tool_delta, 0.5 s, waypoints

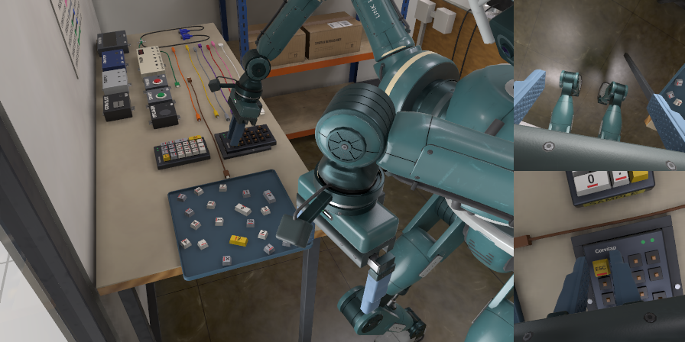R -87 623 889, -33 94 -10, -30 0 96, 23. L 82 418 313, 0 100 0, -53 0 85, 110. Base. Camera 1465, -2 64 77, 100 4 0

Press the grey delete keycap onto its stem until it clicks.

R536458497517500455500 L500500500 B500500500
